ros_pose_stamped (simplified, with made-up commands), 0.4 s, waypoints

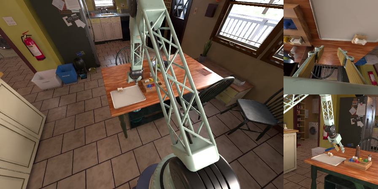R 950 -63 114, 63 -6 -77, 12 99 1, 63. Camera 55 180 838, 65 -26 -71, -37 -93 0
pose: {position: {x: 0.9499, y: -0.0628, z: 0.1136}, orientation: {x: 0.057, y: 0.939, z: -0.014, w: 0.339}}
gripper: {position: 0.0633}

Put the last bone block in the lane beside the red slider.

pose: {position: {x: 0.9454, y: 0.0816, z: 0.0954}, orientation: {x: 0.077, y: 0.918, z: -0.014, w: 0.388}}
